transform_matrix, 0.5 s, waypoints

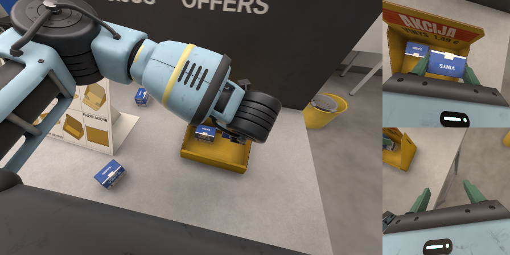R 385 -396 1001, 51 28 -81, 50 -87 1, 80. L 496 -57 926, 54 -3 -84, -8 -100 -1, 70. Base. Head 12 52. Camera 190 15 1299, 60 13 -79, 21 -98 0
right matrix: 0.699 0.500 0.510 0.385 0.411 -0.866 0.285 -0.396 0.584 0.011 -0.811 1.001; gripper: 0.080
left matrix: 0.837 -0.081 0.541 0.496 -0.075 -0.997 -0.034 -0.057 0.542 -0.012 -0.840 0.926; gripper: 0.070
base: 0.000 0.000 0.000
head: 0.208 0.909

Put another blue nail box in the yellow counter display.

right matrix: 0.699 0.501 0.511 0.384 0.411 -0.866 0.286 -0.396 0.585 0.010 -0.811 1.001
left matrix: 0.836 -0.070 0.545 0.518 -0.065 -0.997 -0.029 -0.060 0.545 -0.011 -0.838 0.892; gripper: 0.059
